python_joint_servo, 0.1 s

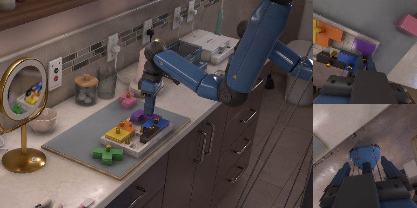R joints -28 1 113 0 -114 28, 387 -52 992, 0 0 -100, 0 -100 0, 94. L joints 13 7 96 0 -102 22, 467 305 932, 0 0 -100, 57 -82 0, 14. Torso joints 816. Base. Camera -807 1382 1783, 68 -59 -44, -61 -78 10
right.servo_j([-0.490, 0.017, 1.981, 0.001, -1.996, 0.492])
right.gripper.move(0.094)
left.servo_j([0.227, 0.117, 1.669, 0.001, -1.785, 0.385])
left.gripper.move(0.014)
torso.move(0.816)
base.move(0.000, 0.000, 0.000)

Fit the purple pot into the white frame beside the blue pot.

left.servo_j([0.225, 0.118, 1.650, 0.001, -1.766, 0.387])
left.gripper.move(0.000)
